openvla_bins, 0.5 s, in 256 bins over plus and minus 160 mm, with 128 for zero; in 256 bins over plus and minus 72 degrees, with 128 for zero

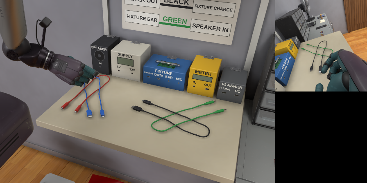R -147 -66 884, 55 15 82, 73 38 -56, 14, tips 17 25 106, 18 63 106, 6 43 73, -10 40 65, -21 39 59. Base. Camera 579, 1 -83 -55

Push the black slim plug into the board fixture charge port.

129 128 128 128 128 128 35 128 128 129 127 131 130 128 128 129 128 128 129 128 128 129 128 128 128
